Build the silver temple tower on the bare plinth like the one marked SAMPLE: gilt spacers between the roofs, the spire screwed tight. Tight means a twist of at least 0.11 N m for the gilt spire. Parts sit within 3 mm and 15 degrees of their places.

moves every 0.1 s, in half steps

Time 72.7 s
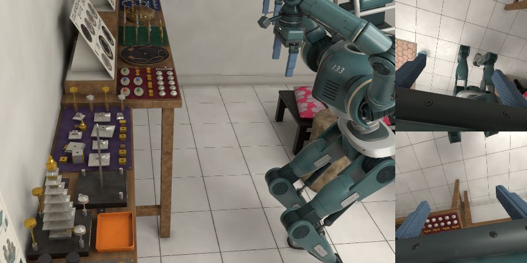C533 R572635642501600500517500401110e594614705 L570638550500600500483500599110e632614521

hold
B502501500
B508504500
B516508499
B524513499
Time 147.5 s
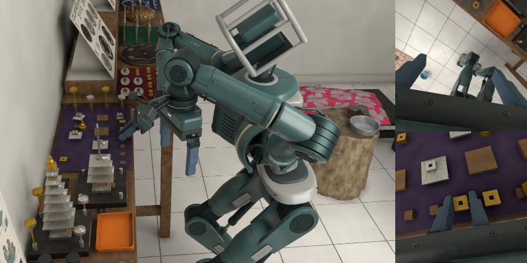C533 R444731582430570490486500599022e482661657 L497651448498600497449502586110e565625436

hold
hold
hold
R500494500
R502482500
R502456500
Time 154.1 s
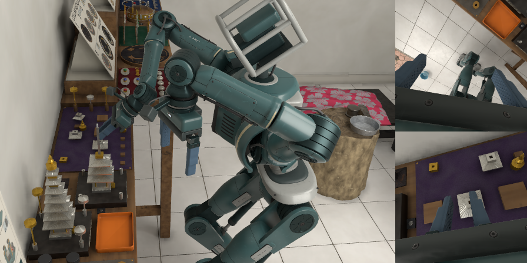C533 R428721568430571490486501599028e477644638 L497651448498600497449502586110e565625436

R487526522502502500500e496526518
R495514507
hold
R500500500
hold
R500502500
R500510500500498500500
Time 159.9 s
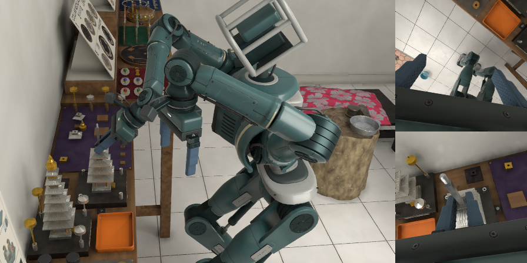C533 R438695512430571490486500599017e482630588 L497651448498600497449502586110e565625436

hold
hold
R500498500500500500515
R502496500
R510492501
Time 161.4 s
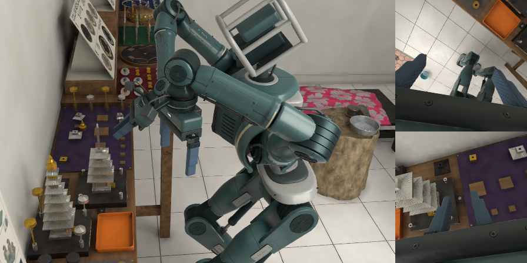C533 R447701544430571490487500599032e483624612 L497651448498600497449502586110e565625436

R492540598502500500500e498516583
R490540598e502520585
R490540600e508522588
R492540600e506540600
R492540600e506572618
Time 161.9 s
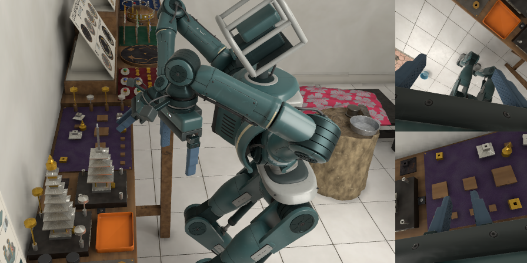C533 R445712570430571490486500599032e484631636 L497651448498600497449502586110e565625436

R492540602e516596630
R492542600e532604628
R493542590e545600609
R493542576e549586586
R495536550e535560551
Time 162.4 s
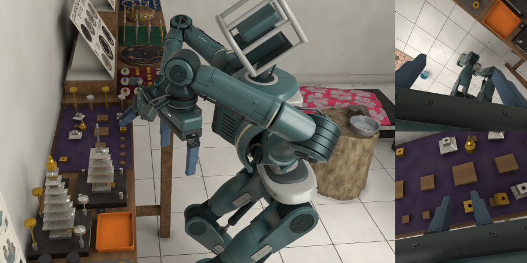C533 R443722591430571490486500599032e492656666 L497651448498600497449502586110e565625436

R496526526e517536523
R499514510
hold
hold
hold
R500510498
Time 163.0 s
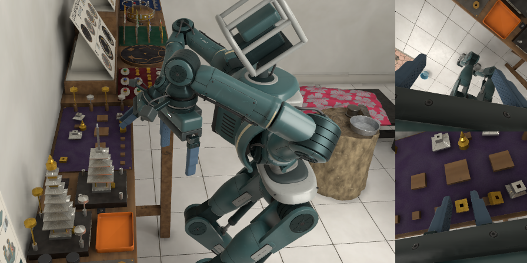C533 R443725594430571490486500599032e495661670 L497651448498600497449502586110e565625436

R500520498e493516495
R500526498e492524497
R500524498e494524499
R500516498500498500500e498518500
R498508500e500506500
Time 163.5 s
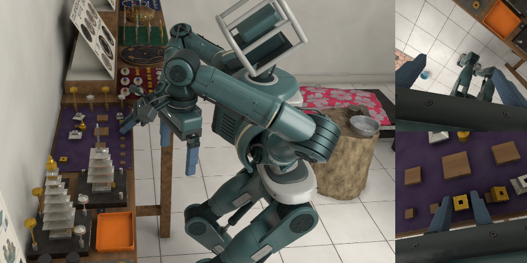C533 R443731594430571490485500599032e493666669 L497651448498600497449502586110e565625436

Re500500498
R500500500
hold
R500500500500500500468
R500500500
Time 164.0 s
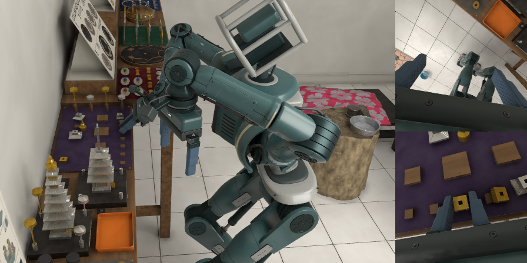C533 R443731594430571489485500599022e494666669 L497651448498600497449502586110e565625437

hold
hold
R500498500
R500486500
R500470500
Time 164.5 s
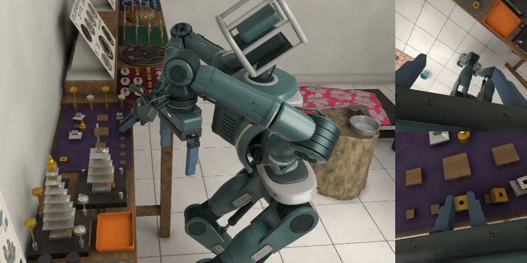C533 R443729594430571489485500599021e494665670 L497651448498600497449502586110e565625437

R500444498
R501418496
R501400492e516454502
R502392486e509448491
R501388478e504444486
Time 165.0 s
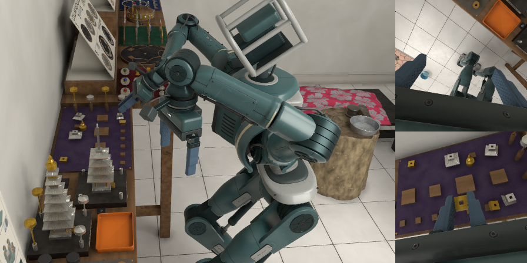C533 R443705592430571489485500599021e498656670 L497651448498600497449502586110e565625436

R500392470e495444475
R500398458500502500500e485440464
R500406443e477436448
R498422425e467436431
R499438409e461438416
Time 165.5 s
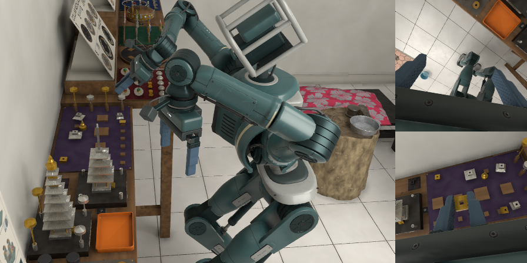C533 R443681577430571491486500599021e493640659 L497651448498600497449502586110e565625437

R496456396e457446403
R497466391e460454395
R497474391e468462395
R497474391e477468394
R497474391e483476395
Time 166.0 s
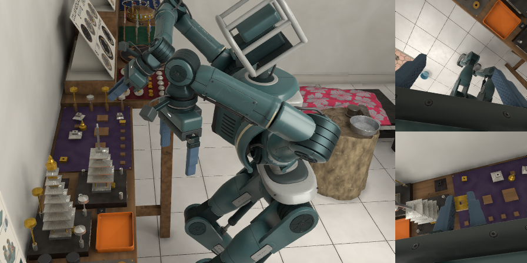C533 R442672548430571491487499599021e484628631 L497651448498600497449502586110e565625436

R495476390e487482393
R493482390e491490394
R489490389e495500394
R484500397e498510399
R483504409498500500500e500514411
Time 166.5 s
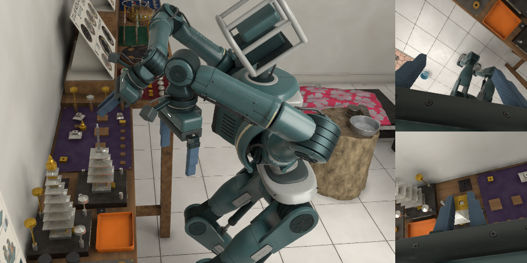C533 R439669519430571491487499599021e482626602 L497651448498600497449502586110e565625436

R485506435
R489506460
R492502483
R497500495
hold
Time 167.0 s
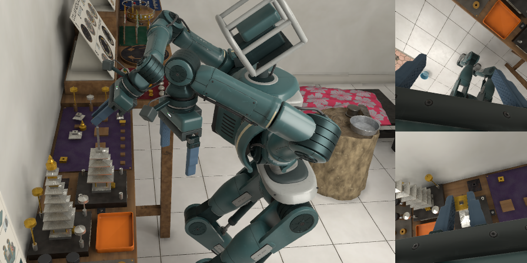C533 R437670512430571491487500599021e482628592 L497651448498600497449502586110e565625436

hold
hold
R500508500
R500516500
R500522502
R500524502
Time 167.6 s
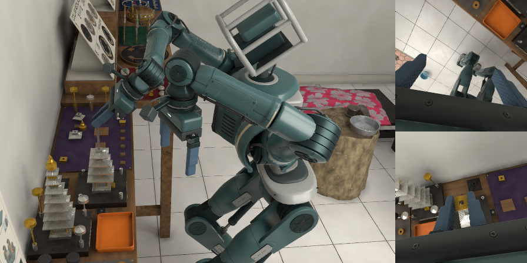C533 R438673512430571491487500599021e481629592 L497651448498600497449502586110e565625436

R500528500500498500500
R500536500
R498554500500500500500
R498568500
R498566500
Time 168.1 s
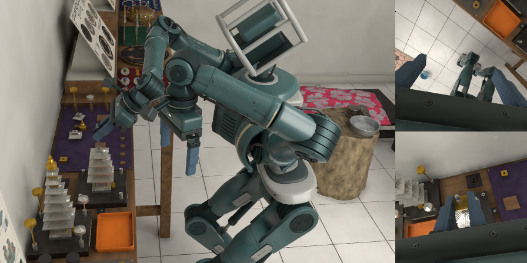C533 R438685512430571490486500599021e479634592 L497651448498600497449502586110e565625436

R498554500
R498536500
R498522500
hold
hold
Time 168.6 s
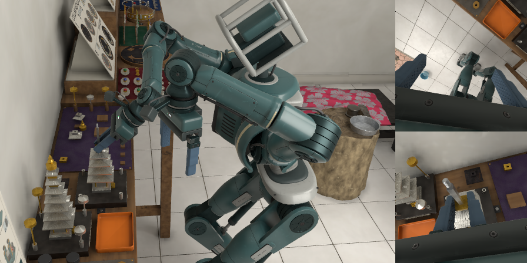C533 R438694512430571490486500599021e477637591 L497651448498600497449502586110e565625436

hold
R498498500500500500515
R500496500500500500514
R510492501
R524488503
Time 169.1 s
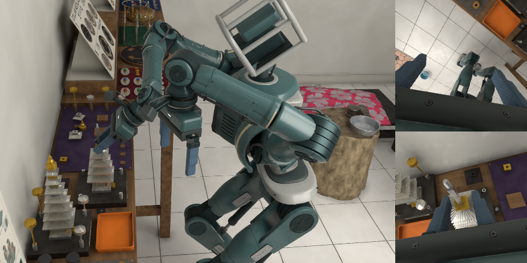C533 R438693512430571490486500599035e477637591 L497651448498600497449502586110e565625436

R539484510
R548484519e514472514
R539498540
R519518563500500500493
R500538583
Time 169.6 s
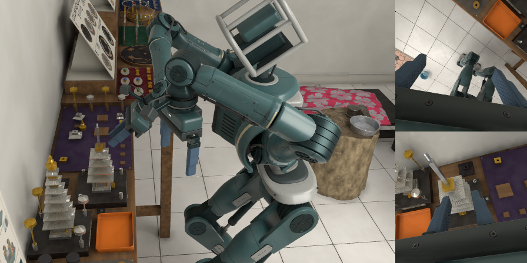C533 R447691519430571490486500599035e478632598 L497651448498600497449502586110e565625436

R487546591
R474548595
R465546594e492518586
R451540590e498520583
R440534584e501524579
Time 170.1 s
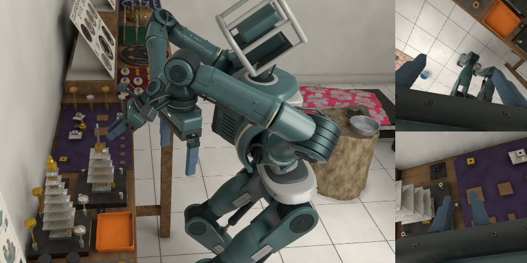C533 R440704545430571490486500599028e475637621 L497651448498600497449502586110e565625436

R430532579e502528573
R425530576e505530567
R421528576e507530562
R421526574
R423526574
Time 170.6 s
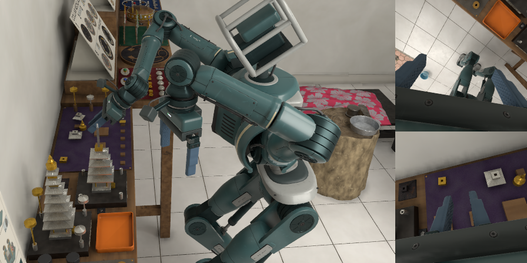C533 R420712565430571490486500599028e477644638 L497651448498600497449502586110e565625436

R423526574
R430530569e506524531
R439532558
R460530539
R479524519e497528510
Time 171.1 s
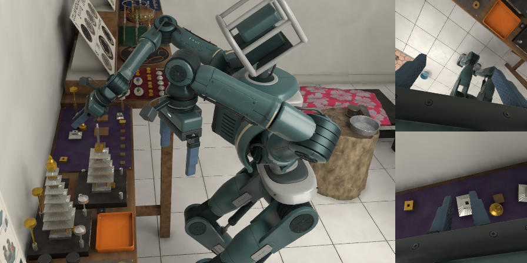C533 R403720581430571490486500599028e478651646 L497651448498600497449502586110e565625436

R493514507502500502500
hold
hold
hold
hold
R498512500
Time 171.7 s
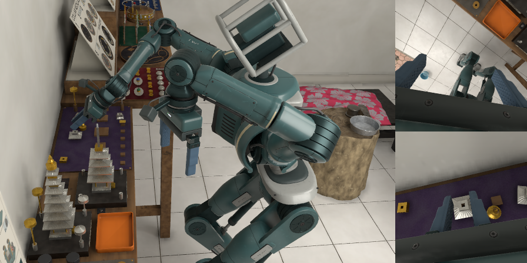C533 R402722582430571490486500599028e477654647 L497651448498600497449502586110e565625436

R498524500
R498532500
R498530500
R498520500
hold
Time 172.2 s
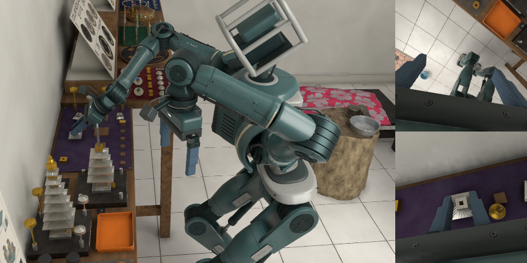C533 R402728582430571490486500599028e476658646 L497651448498600497449502586110e565625436

hold
R500500500500500500472
hold
hold
hold
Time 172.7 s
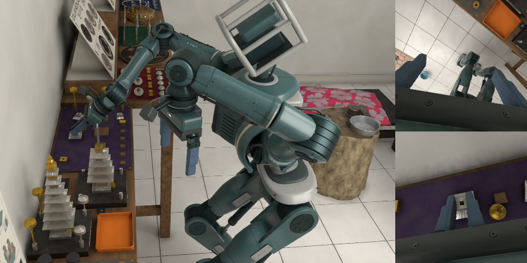C533 R402728582430570490486500599017e476658646 L497651448498600497449502586110e565625436

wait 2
R500500500
R500490500
R502476498
R510452485e507468497
R521436469e506458489
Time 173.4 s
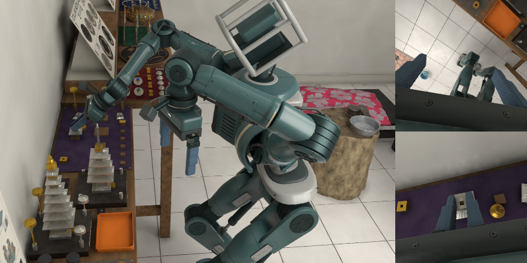C533 R403721580430570490486500599017e477655646 L497650449498600497449502586110e565625436

R531426450e503456478
R537424439e502456472
R542424433e501454464
R542424431e502454460
R544426431e504454458
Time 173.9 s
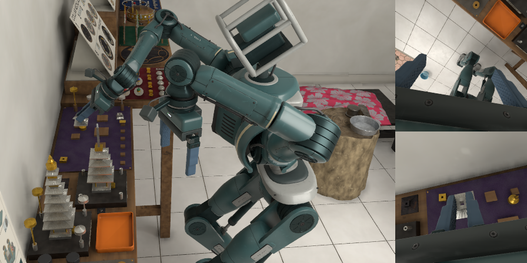C533 R414701563430570490486499599017e477643638 L497651448498600497449502586110e565625436

R542426431e504456454
R542426431498500498500e507456452
R542426431e509458449
R544426431e512458447
R544428431
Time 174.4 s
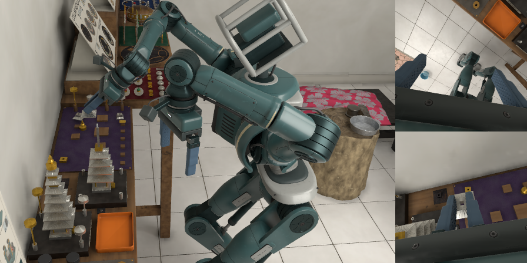C533 R425682545430571490486500599017e479631625 L497651448498600497449502586110e565625436

R542430429
R543434425
R540444417
R535458410
R527478409
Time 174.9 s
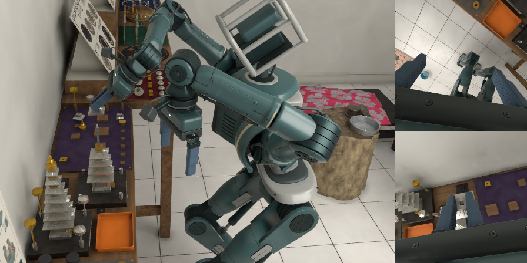C533 R435667524430571490486500599017e483624606 L497651448498600497449502586110e565625436

R520494416
R511502437
R505504462
R500502484
R501502494
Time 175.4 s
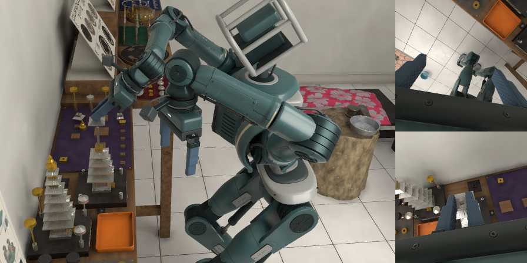C533 R437667512430571490486500599017e484625592 L497651448498600497449502586110e565625436

hold
R500500500
hold
R500508502
R500518502
R500524502e500502498
R500528500
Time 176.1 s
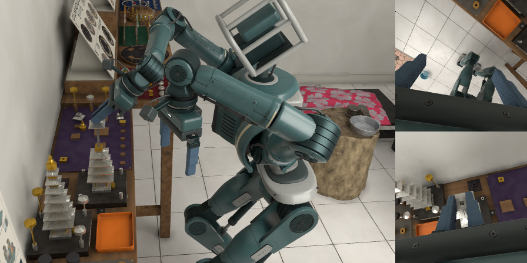C533 R437671512430571490486500599017e484626592 L497651448498600497449502586110e565625436

R500540498
R498554500500502500500
R500564500
R500564500
R498550500
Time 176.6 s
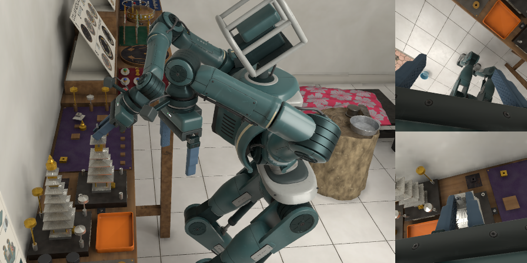C533 R438685512430571491487500599017e481630591 L497651448498600497449502586110e565625436

R498530500
hold
R498504500
hold
hold
R498498500500500500515
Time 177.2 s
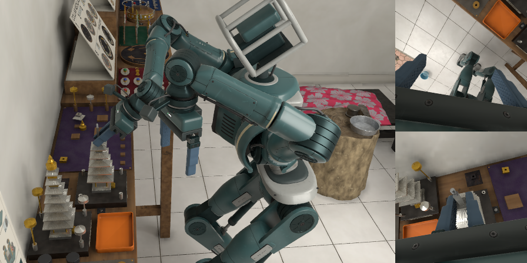C533 R438688512430571491487500599017e481632590 L497651448498600497449502586110e565625436

R500496500
R510492501
R524488503
R544480506
R557476510
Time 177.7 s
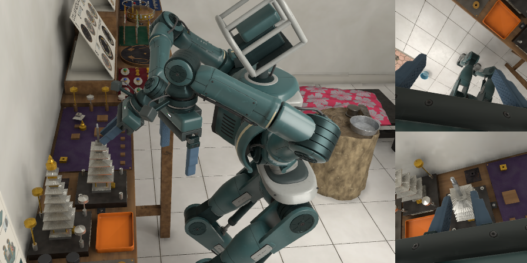C533 R444685513430571491487500599032e482629591 L497651448498600497449502586110e565625436

R555488522
R541510536e509480523
R517538551500502500500
R497558562500504500500
R472568567500506500500
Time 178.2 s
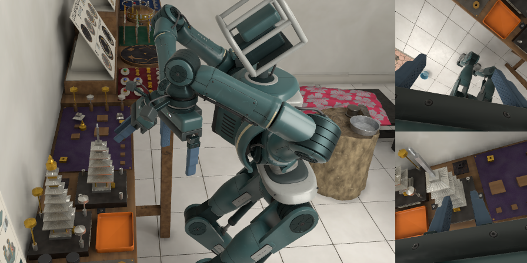C533 R450693525430571492489500599032e482626599 L497651448498600497449502586110e565625436

R453566564500506500500
R434558553
R419548543500504500500
R408540537500506500500e481532524
R404536533e481532518
